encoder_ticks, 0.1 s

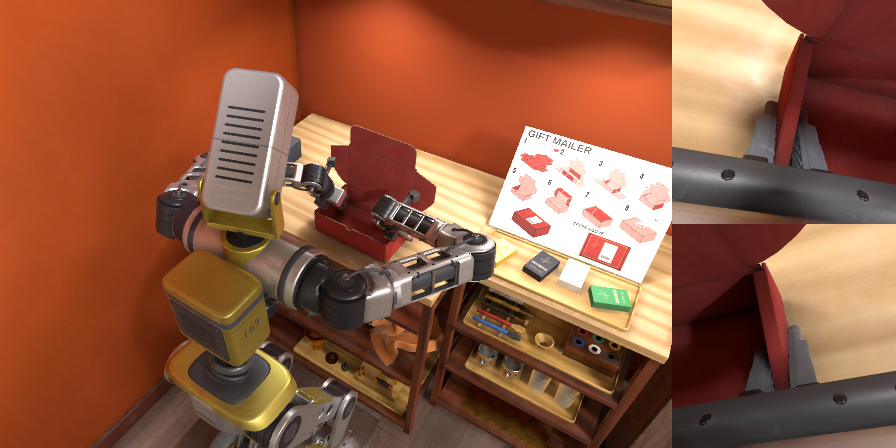R joints 86 35 -102 106 -131 71 -95, 516 -119 27, 54 -3 -84, -5 -100 0, 10. L joints 69 35 -81 104 -136 79 -111, 523 113 26, 52 -2 -85, -3 -100 0, 14. Torso joints 317. Base. Camera -462 -555 1036, 61 42 -67, 55 -83 -2
3022,2443,887,3259,553,2861,968,10,2833,2444,1129,3232,498,2945,780,14,317,0,0,2048

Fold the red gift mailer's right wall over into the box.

2997,2435,874,3238,538,2840,979,7,2834,2440,1129,3226,501,2944,777,14,316,0,0,2048
